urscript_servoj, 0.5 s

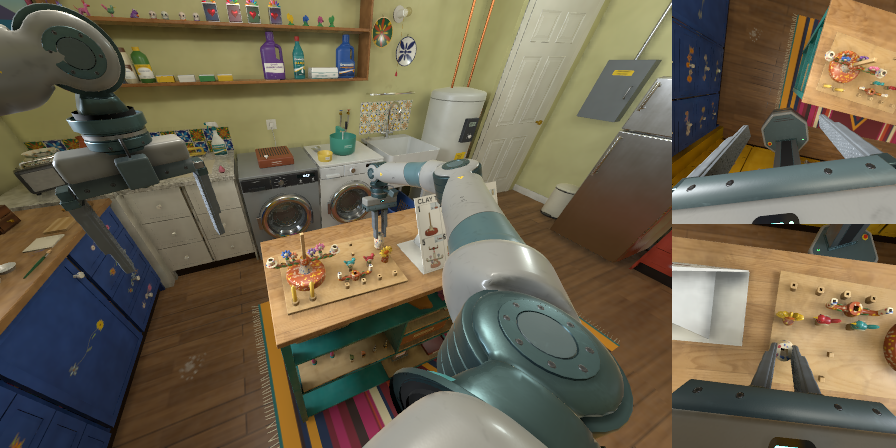R joints 90 65 -112 54 -74 87 11, 529 -696 96, -24 10 -97, 42 91 0, 25. L joints 113 8 -84 92 -67 98 -93, 519 -63 430, 0 0 -100, 0 -100 0, 128. Torso joints 802. Camera 121 -64 683, 59 -55 -59, -68 -73 0
servoj([1.5673, 1.1381, -1.9474, 0.9471, -1.2967, 1.5154, 0.1948]) # right
rq_move(205) # right
servoj([1.9722, 0.1450, -1.4592, 1.6017, -1.1664, 1.7175, -1.6314]) # left
rq_move(0) # left
set_torso([0.802])

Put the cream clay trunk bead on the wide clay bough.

servoj([1.7417, 1.1307, -1.9290, 1.2110, -1.3056, 1.6330, 0.4847]) # right
rq_move(225) # right
servoj([1.9692, 0.1455, -1.4611, 1.6047, -1.1692, 1.7144, -1.6303]) # left
set_torso([0.805])
